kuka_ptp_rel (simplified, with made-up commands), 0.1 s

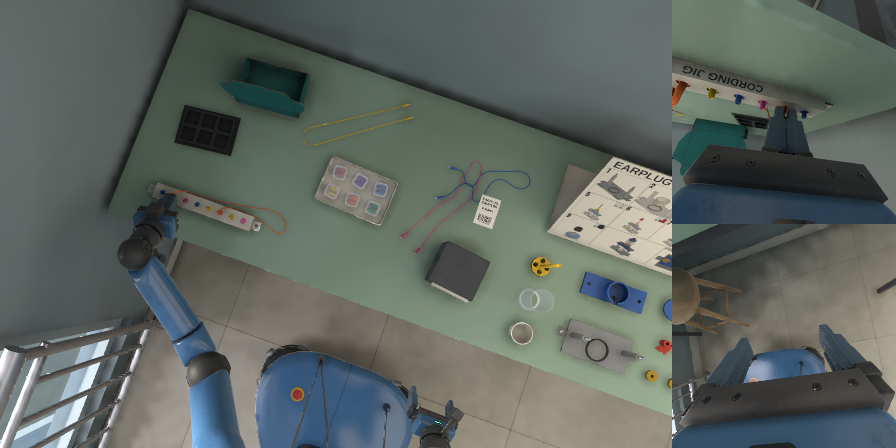R joints -8 -41 139 0 -69 -169, 297 -183 766, 49 7 -87, -2 -99 -10, 94. L joints 50 26 84 25 -77 -38, 546 626 845, 65 12 -75, -18 98 1, 5. Torso joints 588. Base. Camera 504 160 2245, 9 3 -99, 35 -94 0

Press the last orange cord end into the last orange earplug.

R: PTP_REL {A1 -0.11, A2 0.03, A3 0.01, A4 -0.07, A5 -0.05, A6 0.12}
L: PTP_REL {A1 0.06, A2 -0.13, A3 -0.33, A4 0.08, A5 0.38, A6 -0.25}
L: GRIP(0.0)
